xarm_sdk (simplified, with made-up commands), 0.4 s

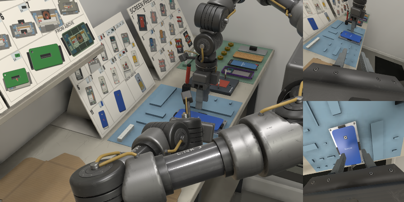R 430 -249 77, 0 0 -100, 2 -100 0, 49. L 360 9 145, 20 -88 -44, -98 -22 0, 40. Base. Camera 17 1048 823, 36 -79 -49, -90 -43 4
right.set_servo_cartesian([430.2, -248.6, 77.3, -179.9, -0.2, 1.1])
right.set_gripper_position(381)
left.set_servo_cartesian([360.0, 8.9, 144.8, -179.5, -64.0, -77.9])
left.set_gripper_position(307)
base.move(0.0, 0.0, 0.0)

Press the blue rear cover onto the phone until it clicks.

right.set_servo_cartesian([428.3, -343.8, 132.0, -179.9, -0.3, 1.1])
right.set_gripper_position(488)
left.set_servo_cartesian([359.4, 9.1, 144.4, -179.4, -64.0, -78.0])
base.move(-0.1, 0.0, 0.0)
